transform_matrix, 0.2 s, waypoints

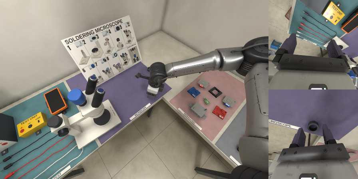R 456 -250 44, 0 0 -100, 70 -72 -1, 53. L 460 460 254, 0 0 -100, 56 -83 0, 94. Base. Camera 222 -28 575, 48 -22 -85, -42 -91 0
right matrix: 0.718 0.696 -0.003 0.456 0.696 -0.718 0.005 -0.250 0.001 -0.006 -1.000 0.044; gripper: 0.053
left matrix: 0.827 0.562 -0.002 0.460 0.562 -0.827 0.001 0.460 -0.001 -0.001 -1.000 0.254; gripper: 0.094
base: 0.000 0.000 0.000

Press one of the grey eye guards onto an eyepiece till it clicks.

right matrix: 0.718 0.696 -0.003 0.456 0.696 -0.718 0.005 -0.251 0.001 -0.005 -1.000 0.043
left matrix: 0.828 0.560 -0.003 0.460 0.560 -0.828 -0.002 0.459 -0.003 0.000 -1.000 0.254
